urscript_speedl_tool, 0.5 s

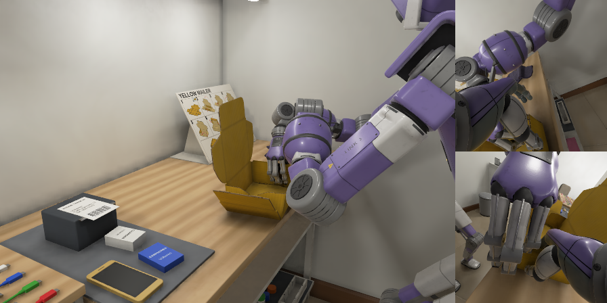R 186 406 1068, 18 98 -10, -49 0 -87, 6, tips 16 40 123, 20 58 126, 4 64 124, -13 64 122. L 239 351 1038, -6 100 7, -23 6 -97, 81, tips 9 2 124, 21 -93 126, 4 -96 125, -12 -63 121. Base. Camera 1214, 0 28 96, 100 0 0

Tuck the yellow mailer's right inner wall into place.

speedl(in_tool([0.001, 0.001, 0.003, 0.00, 0.00, 0.00]), a=5) # right
rq_move(255) # right
set_thumb([0.000, 0.000, 0.000]) # right
set_index([0.000, 0.000, 0.000]) # right
set_middle([0.000, 0.000, 0.000]) # right
set_ring([0.000, 0.000, 0.000]) # right
speedl(in_tool([0.002, -0.001, 0.032, 0.00, 0.00, 0.00]), a=5) # left
rq_move(36) # left
set_thumb([0.000, 0.000, 0.000]) # left
set_index([0.000, 0.000, 0.000]) # left
set_middle([0.000, 0.000, 0.000]) # left
set_ring([0.000, 0.000, 0.000]) # left
set_base([0.000, 0.000, 0.000])
